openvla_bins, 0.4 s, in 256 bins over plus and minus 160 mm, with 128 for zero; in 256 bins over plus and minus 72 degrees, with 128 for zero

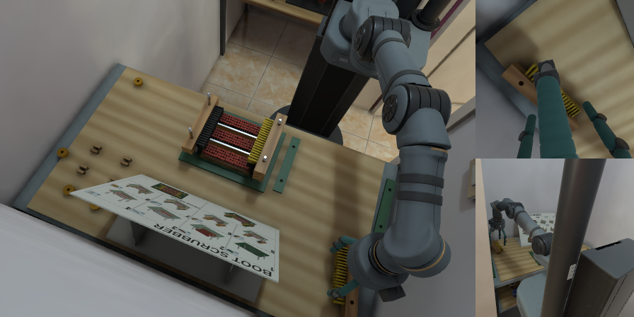R 261 282 738, -8 48 87, -97 -23 4, 104. Base. Camera 838, 5 -41 -91

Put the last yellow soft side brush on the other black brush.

131 136 146 128 128 128 206 128 128 128
